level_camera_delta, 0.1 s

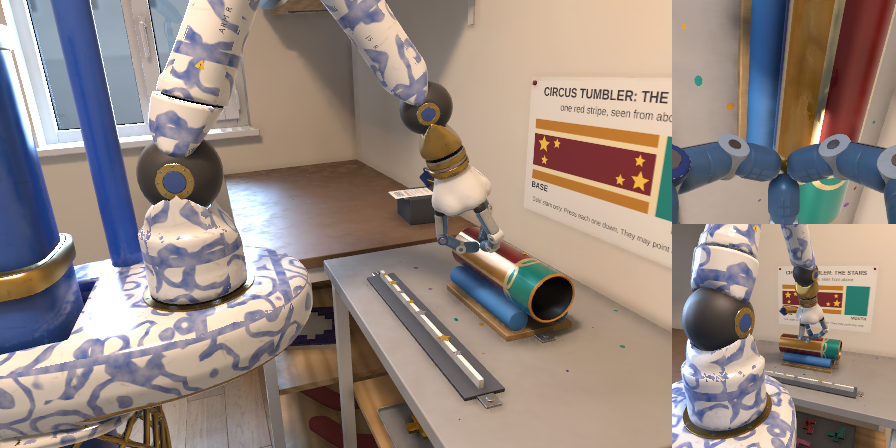R 220 297 718, 38 92 11, 92 -36 -18, 6, tips 0 -11 134, 9 6 133, -9 5 132. Base. Camera 429, -2 32 95, 100 6 0

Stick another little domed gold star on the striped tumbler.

R534507515505497509494t500503498i497498499m502499499 B500500500
